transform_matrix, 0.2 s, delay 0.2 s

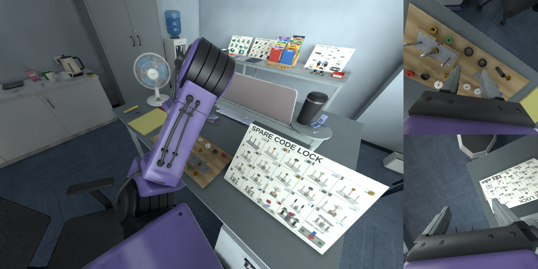R 461 -165 461, 0 0 -100, 0 100 0, 94. L 281 551 118, 0 -1 -100, -54 84 -1, 46. Base. Head 56 42. Camera 97 69 627, 42 62 -67, 83 -56 0
right matrix: -1.000 0.000 0.002 0.461 0.000 1.000 0.001 -0.165 -0.002 0.001 -1.000 0.461; gripper: 0.094
left matrix: -0.843 -0.538 0.002 0.281 -0.538 0.843 -0.007 0.551 0.002 -0.007 -1.000 0.118; gripper: 0.046
base: 0.000 0.000 0.000
head: 0.978 0.731

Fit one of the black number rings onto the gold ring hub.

right matrix: -1.000 0.000 0.001 0.461 0.000 1.000 0.000 -0.165 -0.001 0.000 -1.000 0.461
left matrix: -0.683 -0.730 0.004 0.261 -0.730 0.683 0.001 0.588 -0.003 -0.002 -1.000 0.058
